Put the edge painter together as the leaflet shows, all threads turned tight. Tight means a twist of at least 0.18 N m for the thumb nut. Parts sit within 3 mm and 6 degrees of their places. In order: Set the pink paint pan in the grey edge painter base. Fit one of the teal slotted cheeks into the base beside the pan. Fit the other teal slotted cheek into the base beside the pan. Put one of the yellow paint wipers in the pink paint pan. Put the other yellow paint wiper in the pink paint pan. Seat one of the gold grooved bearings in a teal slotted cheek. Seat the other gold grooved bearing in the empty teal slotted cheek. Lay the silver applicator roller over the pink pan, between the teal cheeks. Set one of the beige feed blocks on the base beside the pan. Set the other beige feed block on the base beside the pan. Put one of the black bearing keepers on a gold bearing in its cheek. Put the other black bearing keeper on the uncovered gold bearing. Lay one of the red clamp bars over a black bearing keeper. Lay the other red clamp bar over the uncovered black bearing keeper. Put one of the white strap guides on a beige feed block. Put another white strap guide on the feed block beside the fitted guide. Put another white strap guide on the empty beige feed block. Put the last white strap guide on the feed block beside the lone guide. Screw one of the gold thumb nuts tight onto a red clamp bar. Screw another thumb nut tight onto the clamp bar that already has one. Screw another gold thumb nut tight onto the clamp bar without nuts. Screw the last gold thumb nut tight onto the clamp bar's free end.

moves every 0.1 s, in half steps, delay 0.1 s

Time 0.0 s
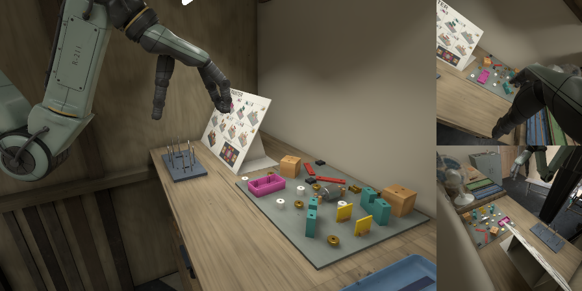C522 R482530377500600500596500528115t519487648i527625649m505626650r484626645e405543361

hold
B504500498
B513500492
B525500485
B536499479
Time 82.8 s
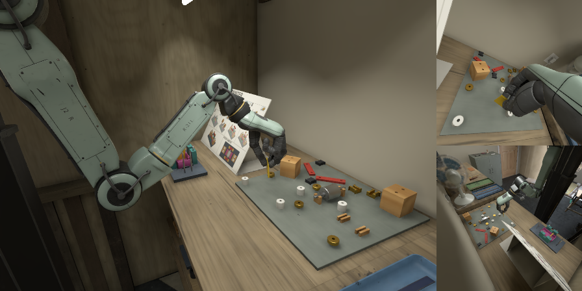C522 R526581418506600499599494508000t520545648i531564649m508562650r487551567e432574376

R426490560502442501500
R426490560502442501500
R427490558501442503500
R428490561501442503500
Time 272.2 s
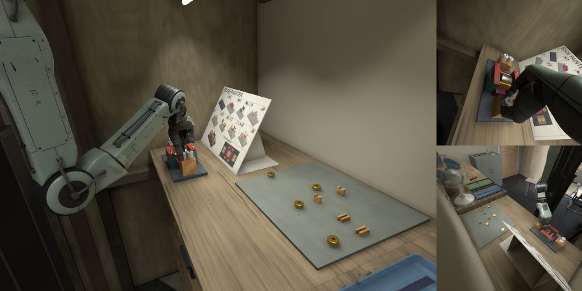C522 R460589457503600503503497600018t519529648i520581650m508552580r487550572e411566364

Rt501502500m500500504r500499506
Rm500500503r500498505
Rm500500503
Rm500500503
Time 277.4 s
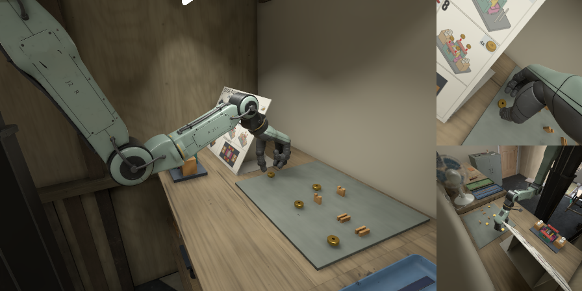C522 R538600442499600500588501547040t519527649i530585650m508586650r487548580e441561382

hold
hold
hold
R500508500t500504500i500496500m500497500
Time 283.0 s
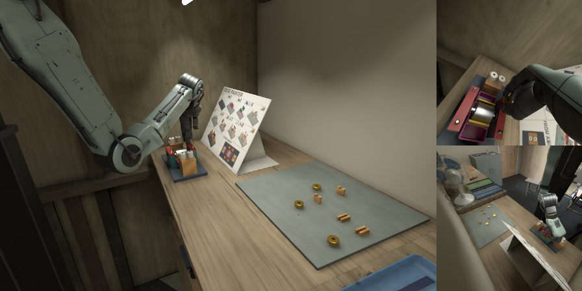C522 R462587491498600499482500598015t521538648i531571650m508573649r487551567e431560394

R500502500t501511497i498494498m499496498
Rt500504499i499498499m500498499
Rt500499500i500501500m500501500
hold
Ri500501500m500501500
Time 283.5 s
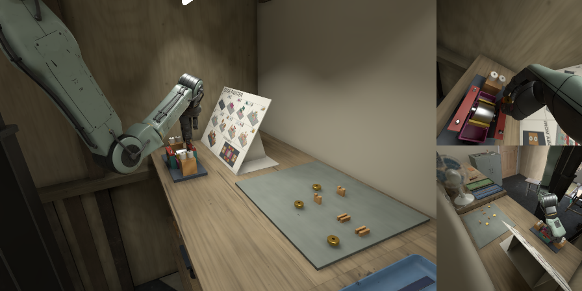C522 R462588491498600499482500598019t521535649i531573650m508574649r487551567e431560394

Rt500499500i500501500m500501500
Rt500497500i500503500m500504500
R495498496t500496500i500504500m500505500
R477500474504500499500t500497500m500503500
R465502457509500497500t499500500i500504500r500498505
R497502476505496497500r500498506
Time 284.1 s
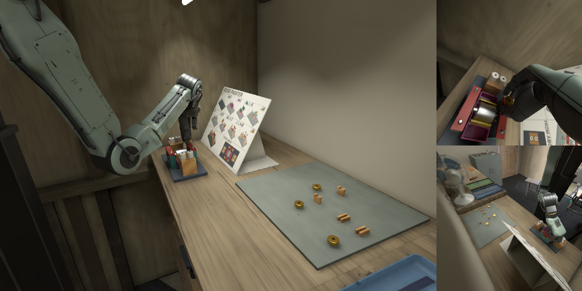C522 R459588488498600502482498598030t521532649i531577650m508584651r487551567e426563388

R538502500500494500500t500501500m500491498
R569502508500494500500t500501500m499488497
R568502505500494500500m499485496
R525500527498494499500i498492499
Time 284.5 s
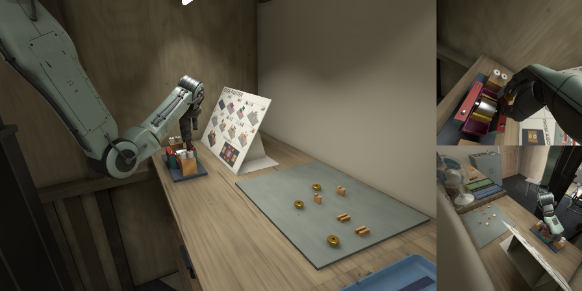C522 R466588489499600504477496597032t520533649i533589651m508579650r487549573e432560393

R473498550498494499500i497488498m500501500
R453496535501492498500m500504501
R456498505501492498500i500499500r500499503
R459500497500494500500i500502501m500502501
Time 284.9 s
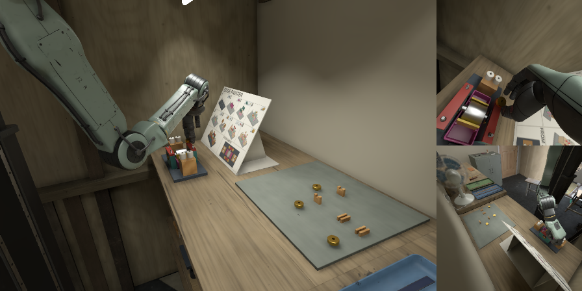C522 R463587495499600503473497596028t516530649i530577650m508577649r487549573e433559397

R459502495502492501500t507508499i501502500
R476502465502492501500t509513499i500501500r500500501
R499502437500494500500t506513498
R529504461499494502500t501504499r500500501
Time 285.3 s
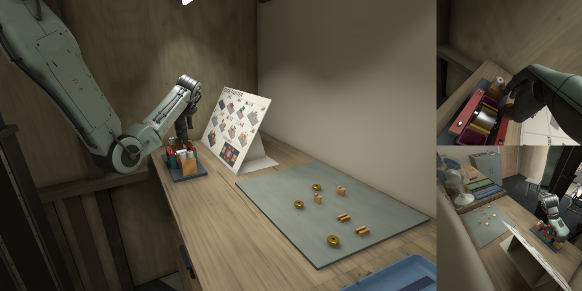C522 R456588489500600503467497594026t521534649i531579650m508579650r487548576e429562390

R554502503499492502500t498499500r500500502
R572502517498494499500t497497501
R568504516498494499500m498489497
R522500530500494500500m499493498
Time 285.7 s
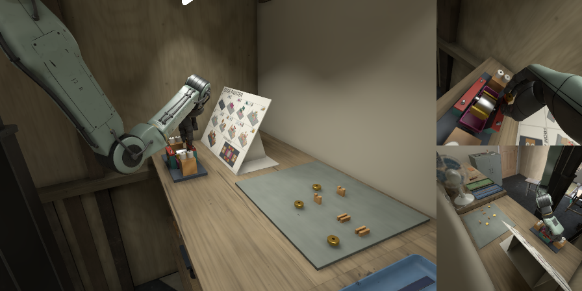C522 R466588489499600504461496592032t520534649i533589652m508581650r487548578e436558397

R467498544500494500500i498488498m500499500
R450496526501494498500
R456498499501494498500i500499500m500502501r500500501
R459500491500492500500i500502500
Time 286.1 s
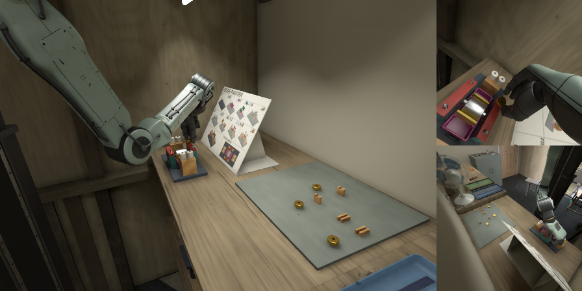C522 R462588495499600503457497590030t514529649i530577650m508578650r487548578e435558399

R462500488499492502500t507507499m500501500
R481502460499492502500t509512498
R509504438500494500500t506513498
R536504467500496500500t501504499
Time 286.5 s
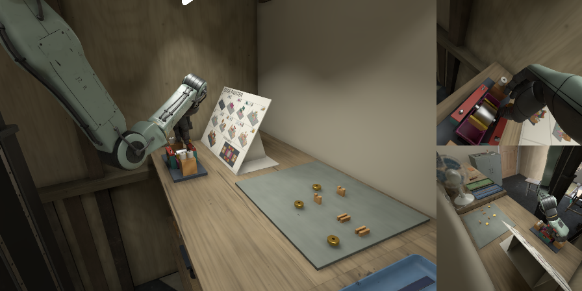C522 R457588488499600503451497587026t521534648i531579650m508579650r487548579e432560394

R551500512t498499500
R567502526m499494498
R564502523t498497501m499490497
R517500531500504500500i498492499m499494498
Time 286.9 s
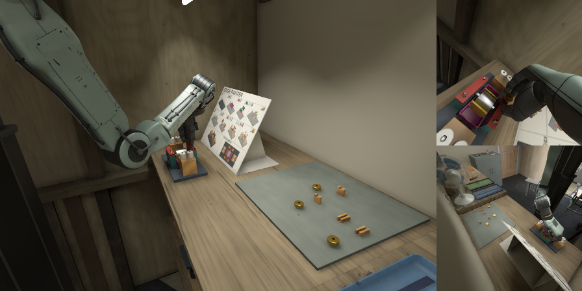C522 R466588490498600503449496586031t520534648i533589651m508580650r487548579e439556400

R464498539i498488498m500499500
R449496521m500501501
R457498497501500498500i500499500
R461502490t504503499i501502500
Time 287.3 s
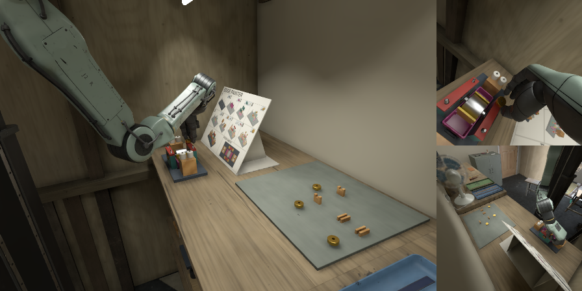C522 R462588495499600503451497587030t514528649i530577649m508578650r487548579e436557401

R463502492t508508499i501502501m500501500
R471500499t509513499
R484500503t507516498
Rt503514498
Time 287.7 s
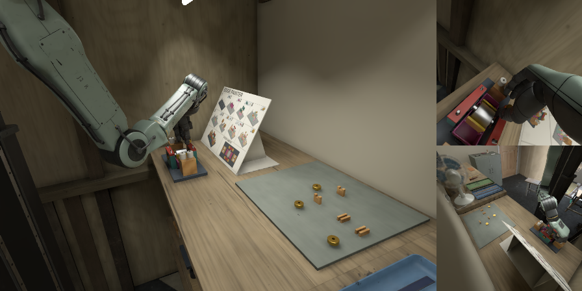C522 R455588493499600503451497587031t521529649i531579650m508579650r487548579e433558399

R504500501
Rt498500500
Rt497495501
R501500498t496493501
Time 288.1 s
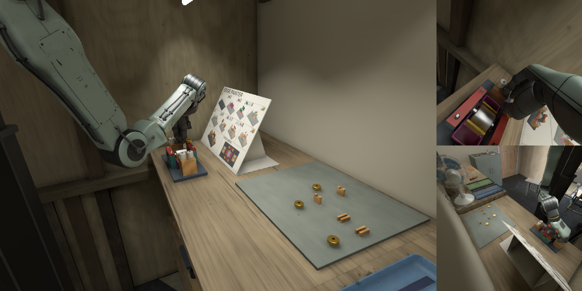C522 R455588494498600503451496587020t523539648i531579650m508579650r487548579e433558399

R503500499t495493501
Rt495493501
Rt495494501
Rt495494501
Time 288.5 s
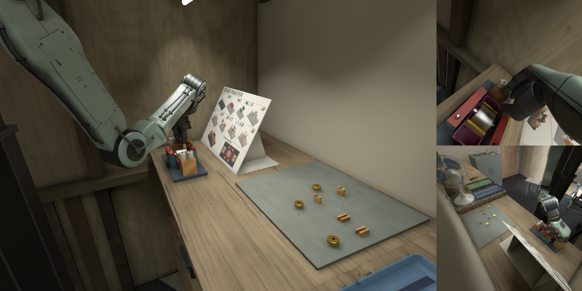C522 R455588494498600503451497587025t522535648i531579650m508579650r487548579e433558399

Rt494494501
Rt494495500
hold
hold
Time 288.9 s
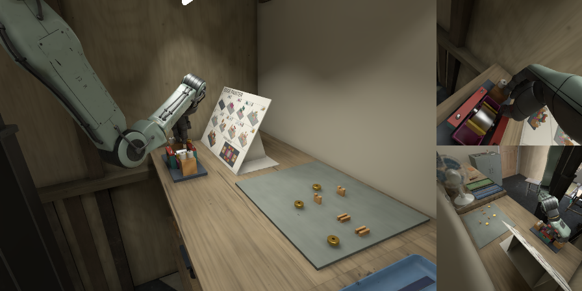C522 R455588493498600503451497587028t521532649i531579650m508579650r487548579e433558398

R517502459t494497500
R529504430
R539502464t499500500
R549502512t503503500m500496499
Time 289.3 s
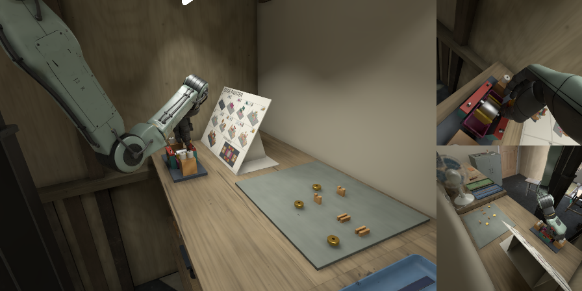C522 R459588485498600504451496587034t515530649i531579650m509586651r487548579e433560394

R565504527t504503500m499490498
R562504524m499486497
R517500533i497491498m499492498
R462498540i497487497m500499499
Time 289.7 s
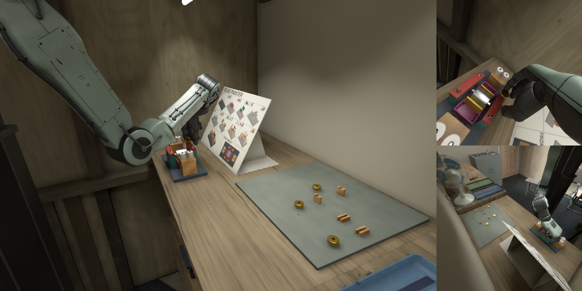C522 R468588490498600503450496587033t519532649i533589652m508579650r487548579e439556399

R447496521m500502500
R458498495i499500500m500503501r500500501
R462500488t503503500i500502501
R463500486t507507499
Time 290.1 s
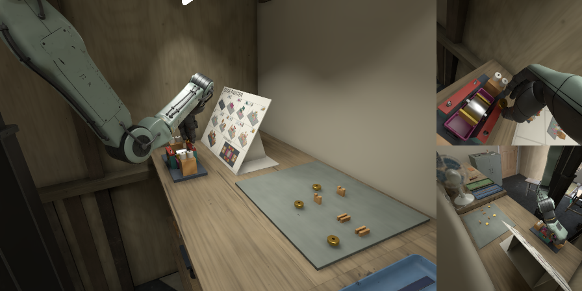C522 R460588494499600503451497587033t514526649i530577649m508579650r487548580e435558399

R482502458t508511499
R510504436t506513498
R535504469t501504500
R551502512t499499500m500498499
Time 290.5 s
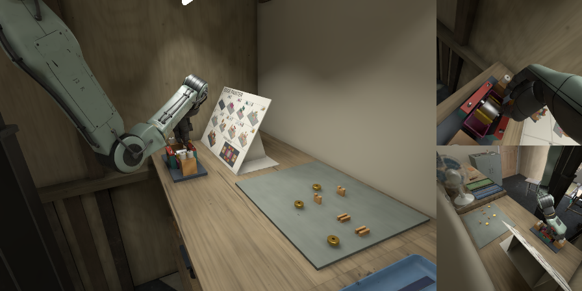C522 R458588485498600504451496587027t522536648i530579650m508584651r487548580e433560394

R567502526t498497501m499493498
R564504523t498498500m499488497
R517502531t499499500
R462498538i498488498m500499500
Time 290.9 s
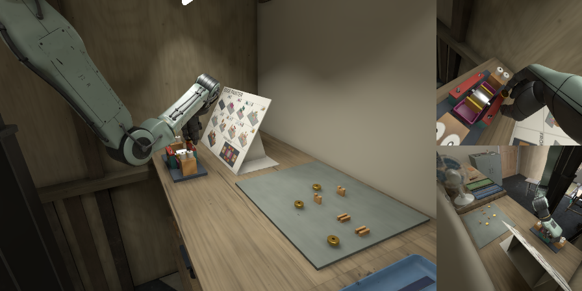C522 R469588491498600503451496587029t520533649i531585651m508578650r487548580e439556401

R447496521m500502500
R458498495i500499500
R462500488i501502500
R464500486t507506499
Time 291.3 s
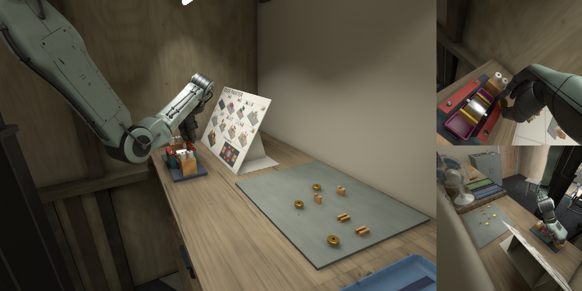C522 R460588494499600503451497587033t513527649i530577650m508579650r487549580e435558399

R481502460t509510499
R504504436t509513499
R532504466t502504500
R553502513t499499500
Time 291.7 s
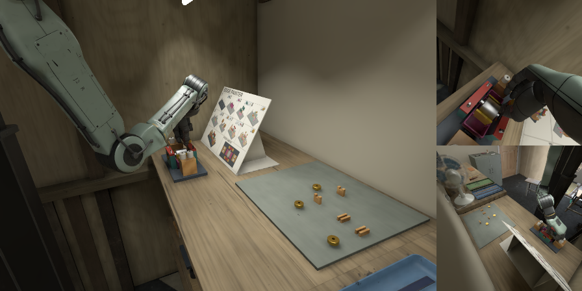C522 R458588485499600504451496587027t522535648i531579650m509583651r487549580e433560394

R571502527m499494499
R570502525t498498500m498488497
R522500535i497493499m499489497
R467498542i496486498m500498499
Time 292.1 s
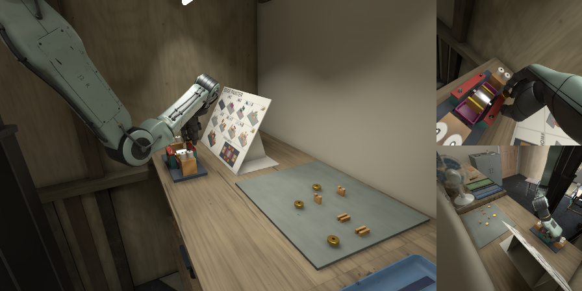C522 R469588491498600503450496587030t520533648i533587651m508578649r487549580e439556401

R449498521m500502501
R458498495i500499500
R460500487i501502500
R465500493t506506500
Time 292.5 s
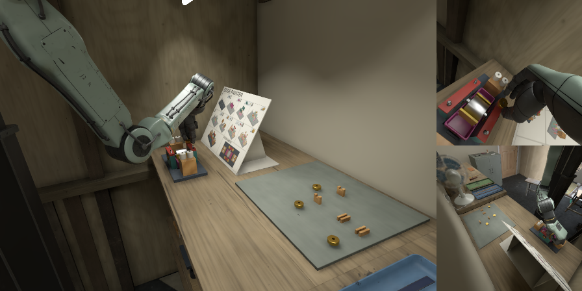C522 R461588494499600503451497587031t514528649i530577650m508579650r487549580e436557400

R495502490t510510500
R524502485t511514499
R526502490t507512498
R514502496t503508498
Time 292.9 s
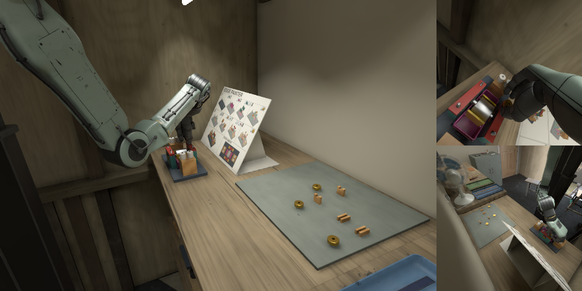C522 R461588491499600503451497587026t522534649i531579650m508579650r487549580e435558398

hold
Rt499503499
R500500500t497499500i500499500m500498500
Rt496497501i500496501m500495500
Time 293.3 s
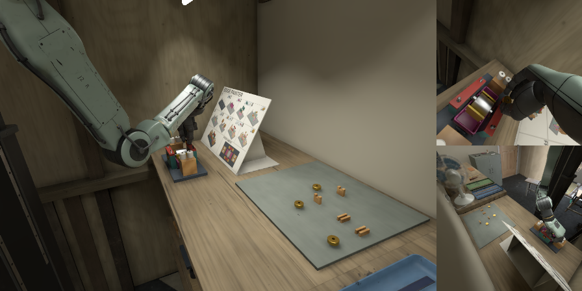C522 R462588491498600503451497587023t524537648i531579650m508579650r487549580e435558398

R502498501t496497501m500495500
Rt497497501i500495500m500495500
R500502500i500493499m500495500
Ri500493500m500499500
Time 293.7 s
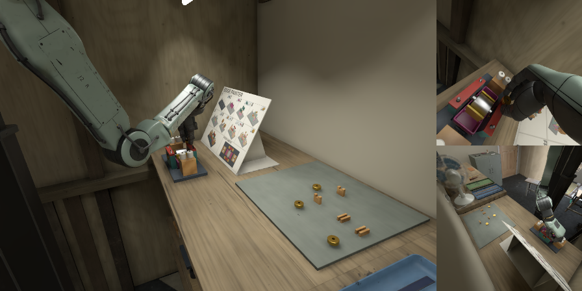C522 R462588491498600503451496587022t520533649i531575650m508574650r487549580e435558398

R501502498500502500500t500505499i499497499m500498499r500500499
R501502498500520500500t501514497i498495498m500495497r500500497
R501502498500540500500t502523493i498490495m499490495r500500496
R499502497500548500500t503527491i498486495m499487494
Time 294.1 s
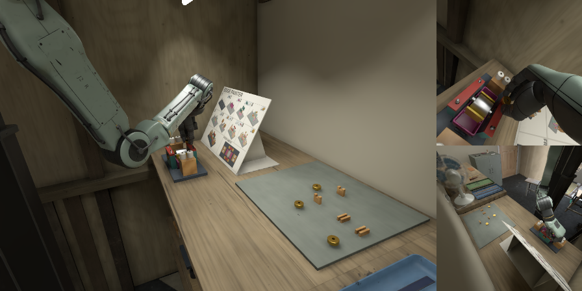C522 R462588491499600503460497592017t519536648i531572650m508572650r487549578e433559395

R500500500500550500500r500500497
R500500500501550498500t506525491i497486495m500487494r500500497
R502500501501550498500t507518494i497490496m500490496r500500497
R502500501503548499500t509519494r500501497
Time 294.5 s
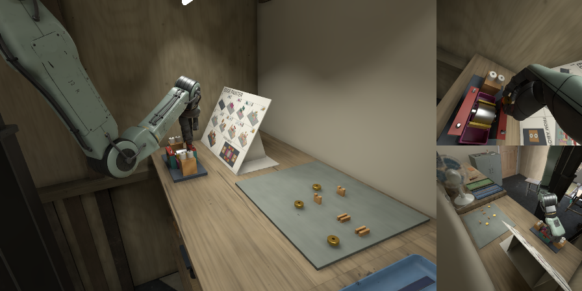C522 R461588491500600503497497600013t514539647i532570649m508572649r487549574e426562389

R503500499503550499500t511522493i497490496m499487495r500501497
R503500499500550500500t512525492i497488496m499486494r500501497
R504500501500550500500r500501497
R502500501500550500500r500501497
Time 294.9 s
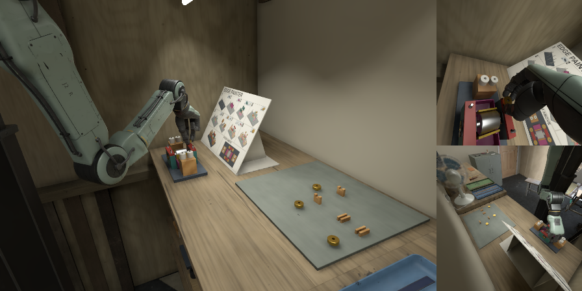C522 R461588491501600504534496594013t514538648i532570649m508572650r487550570e421564386

R503500499498550499500t512526491r500501498
R503500499498550499500
R503500499500550500500t514526491r500501499
R504500499500552500500
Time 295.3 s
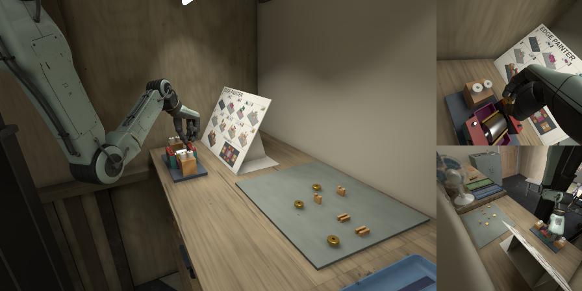C522 R461588491502600503566497575013t514538648i532569649m509572650r486551568e419563388

R505500497498548499500
R503500497498530499500t516527491m498485493
hold
R499500504i496485494m499493496
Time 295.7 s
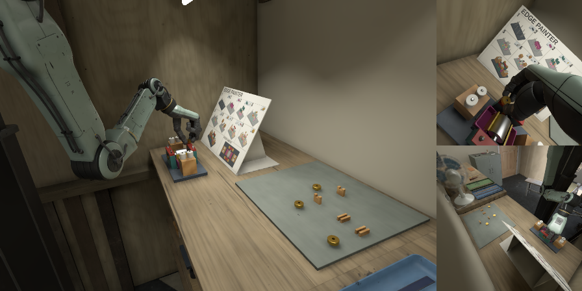C522 R462588490503600502584496555011t516538648i532571650m507566647r486552567e418563391

Rm500495498
R500500500
Rt515527490i496484494
hold
